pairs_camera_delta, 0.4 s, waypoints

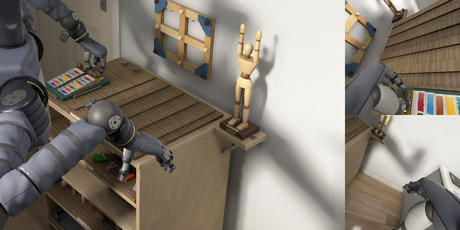R -71 136 1395, -3 85 53, 84 -26 48, 96, tips 15 -12 123, 21 106 124, 4 106 125, -13 107 122, -28 104 102. L -293 -163 2207, -4 85 53, -97 -15 17, 7, tips 15 -30 124, 16 -61 125, 6 -44 65, -9 -41 58, -21 -40 53. Base. Camera 1109, 4 -85 -53

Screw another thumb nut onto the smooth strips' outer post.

R: position x=+0 y=+0 z=+0 rotation rx=+0.0 ry=+0.0 rz=+0.0 | L: position x=+2 y=+0 z=-1 rotation rx=-1.8 ry=+44.1 rz=+26.9 grip=-7 thumb thumb_x=+2 thumb_y=-20 thumb_z=-8 index index_x=+2 index_y=+17 index_z=-6 middle middle_x=+0 middle_y=-1 middle_z=-3 ring ring_x=-1 ring_y=-2 ring_z=-2 little little_x=+0 little_y=-1 little_z=-2 | base forward=+0 left=+0 turn_left=+0.0
